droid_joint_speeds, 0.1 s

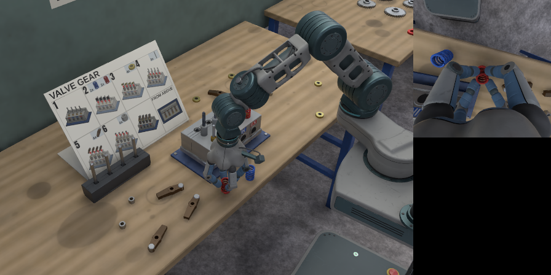R joints 27 -84 36 95 0 49 6, 435 282 48, 0 0 -100, 62 78 0, 24, tips 0 -20 156, 21 0 157, 0 23 157, -22 0 157. Torso joints 586. Base. Camera -34 1019 996, 44 -60 -67, -81 -58 -1

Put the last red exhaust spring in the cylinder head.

[-0.02, 0.10, -0.31, -0.06, 0.00, 0.37, -0.08, 0.94, 0.000, 0.000, 0.000, 0.000, 0.000, 0.000, 0.000, 0.000, 0.000, 0.000, 0.000, 0.000, 0.000, 0.000, 0.000, 0.00]
